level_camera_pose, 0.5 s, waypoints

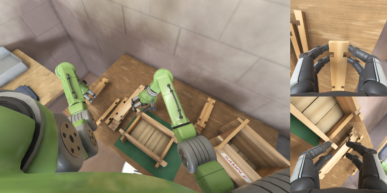R -31 674 313, -43 89 -13, -87 -45 -23, 37, tips 19 -26 146, 18 27 146, -18 27 147, -18 -27 146. L -370 768 426, 12 99 -7, -86 14 49, 44, tips 18 30 146, 18 -30 146, -18 -29 146, -18 30 146. Base. Head 13 60. Camera 831, 0 87 50, 100 0 0
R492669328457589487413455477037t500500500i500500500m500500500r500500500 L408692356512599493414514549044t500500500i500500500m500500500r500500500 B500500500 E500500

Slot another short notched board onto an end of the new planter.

R481668367431571515431430516038t500499500 L452680354557580482423560523029t500485496i500522494m500523493r500477493
